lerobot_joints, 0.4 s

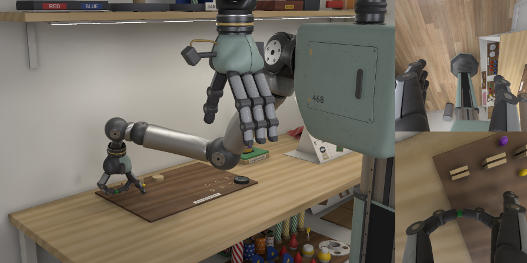R joints 13 24 51 76 -25 -97 151, 390 -702 30, -3 -17 -99, -100 1 2, 8, tips 0 -16 128, 23 85 142, 0 9 130, -23 86 142. L joints 145 21 -119 104 -71 47 -102, 476 100 449, 0 0 -100, 0 -100 0, 126, tips 0 76 145, 23 -74 147, 0 -74 147, -23 -74 147. Torso joints 775. Base. Camera 911 734 634, -49 -84 -25, -87 50 0
{"right_j1.pos": 13.3, "right_j2.pos": 23.8, "right_j3.pos": 50.7, "right_j4.pos": 76.2, "right_j5.pos": -25.0, "right_j6.pos": -96.5, "right_j7.pos": 151.2, "right_grip.pos": 6, "right_thumb_x.pos": 0.0, "right_thumb_y.pos": -16.2, "right_thumb_z.pos": 128.4, "right_index_x.pos": 23.0, "right_index_y.pos": 84.9, "right_index_z.pos": 142.4, "right_middle_x.pos": 0.0, "right_middle_y.pos": 9.3, "right_middle_z.pos": 130.3, "right_ring_x.pos": -23.0, "right_ring_y.pos": 85.9, "right_ring_z.pos": 141.9, "left_j1.pos": 144.7, "left_j2.pos": 20.5, "left_j3.pos": -119.3, "left_j4.pos": 104.3, "left_j5.pos": -71.0, "left_j6.pos": 47.0, "left_j7.pos": -101.6, "left_grip.pos": 100, "left_thumb_x.pos": 0.0, "left_thumb_y.pos": 75.7, "left_thumb_z.pos": 144.9, "left_index_x.pos": 23.0, "left_index_y.pos": -74.0, "left_index_z.pos": 146.6, "left_middle_x.pos": 0.0, "left_middle_y.pos": -74.0, "left_middle_z.pos": 146.6, "left_ring_x.pos": -23.0, "left_ring_y.pos": -74.0, "left_ring_z.pos": 146.6, "t1.pos": 775.4, "forward.pos": 0.0, "left.pos": 0.0, "turn_left.pos": 0.0}

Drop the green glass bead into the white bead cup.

{"right_j1.pos": 5.8, "right_j2.pos": 21.3, "right_j3.pos": 55.9, "right_j4.pos": 87.7, "right_j5.pos": -23.6, "right_j6.pos": -99.8, "right_j7.pos": 150.3, "right_grip.pos": 0, "right_thumb_x.pos": 0.0, "right_thumb_y.pos": -12.6, "right_thumb_z.pos": 127.0, "right_index_x.pos": 23.0, "right_index_y.pos": 84.8, "right_index_z.pos": 142.5, "right_middle_x.pos": 0.0, "right_middle_y.pos": 3.3, "right_middle_z.pos": 127.2, "right_ring_x.pos": -23.0, "right_ring_y.pos": 84.9, "right_ring_z.pos": 142.5, "left_j1.pos": 144.7, "left_j2.pos": 20.6, "left_j3.pos": -119.2, "left_j4.pos": 104.5, "left_j5.pos": -71.0, "left_j6.pos": 47.0, "left_j7.pos": -101.6, "left_grip.pos": 100, "left_thumb_x.pos": 0.0, "left_thumb_y.pos": 75.7, "left_thumb_z.pos": 144.9, "left_index_x.pos": 23.0, "left_index_y.pos": -74.0, "left_index_z.pos": 146.6, "left_middle_x.pos": 0.0, "left_middle_y.pos": -74.0, "left_middle_z.pos": 146.6, "left_ring_x.pos": -23.0, "left_ring_y.pos": -74.0, "left_ring_z.pos": 146.6, "t1.pos": 775.5, "forward.pos": -0.1, "left.pos": -0.1, "turn_left.pos": 0.0}
